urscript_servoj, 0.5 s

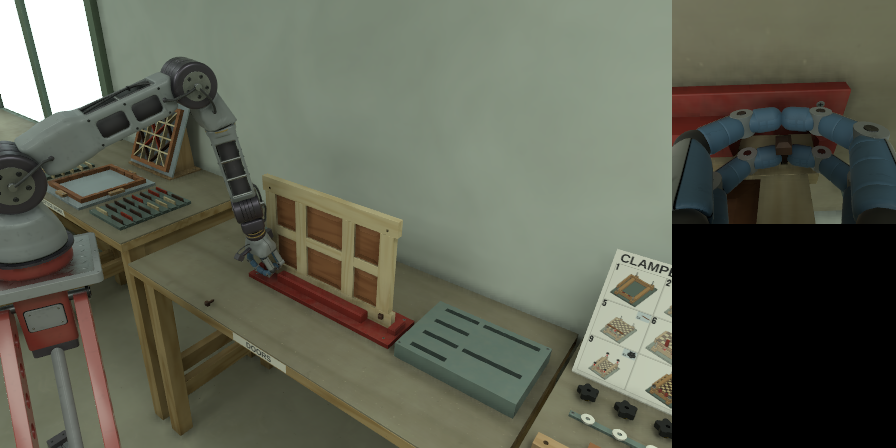R joints 81 65 102 -69 -5 -35, 273 -581 33, 13 -24 -96, 92 40 2, 0, tips 18 -8 130, 18 5 130, -18 9 131, -18 -9 131. Torso joints 587. Base. Camera -993 -146 872, 79 -42 -45, -46 -89 1
servoj([1.4094, 1.1332, 1.7761, -1.1997, -0.0910, -0.6032])
rq_move(255)
set_thumb([0.018, -0.008, 0.130])
set_index([0.018, 0.005, 0.130])
set_middle([-0.018, 0.009, 0.131])
set_ring([-0.018, -0.009, 0.131])
set_torso([0.587])
set_base([0.000, 0.000, 0.0000])

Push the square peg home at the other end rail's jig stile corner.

servoj([1.4095, 1.1331, 1.7742, -1.2184, -0.0911, -0.5835])
rq_move(215)
set_thumb([0.018, -0.018, 0.131])
set_index([0.018, 0.018, 0.131])
set_middle([-0.018, 0.018, 0.131])
set_ring([-0.018, -0.019, 0.131])
